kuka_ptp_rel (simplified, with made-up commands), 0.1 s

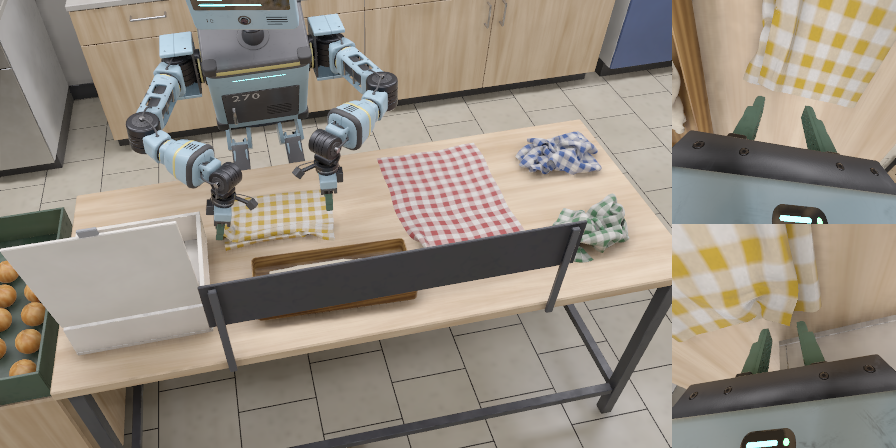R joints 119 24 -96 74 82 -95 -37, 605 -196 37, -1 -24 -97, 100 -4 0, 34. L joints 124 22 -91 72 93 -92 -46, 611 137 99, 0 0 -100, -100 9 0, 50. Torso joints 365. Base. Camera 1962 -65 1386, -69 11 -71, 19 98 -3

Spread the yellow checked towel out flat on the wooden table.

R: PTP_REL {A1 -0.56, A2 -0.15, A3 -0.11, A4 -0.47, A5 -0.39, A6 0.50, A7 -0.20}
